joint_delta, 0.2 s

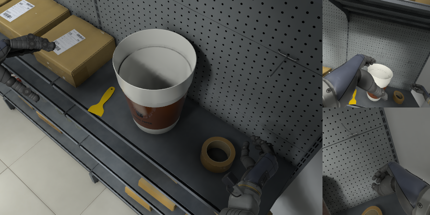R joints 51 49 -75 75 12 -8 95, 707 -207 197, 63 67 -38, 78 -53 34, 7, tips 15 38 123, 22 60 127, 4 59 125, -12 61 122, -29 64 110. L joints 62 66 -25 138 65 -89 81, 413 190 466, 56 -64 -52, -83 -43 -36, 96, tips 15 12 123, 21 -106 124, 4 -106 125, -13 -107 122, -28 -104 102. Torso joints 788. Camera 229 -292 972, 44 37 -82, 64 -77 0

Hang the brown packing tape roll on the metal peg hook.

R483539465496542415510535t500480500i501515499m501516500r500510500l502512499
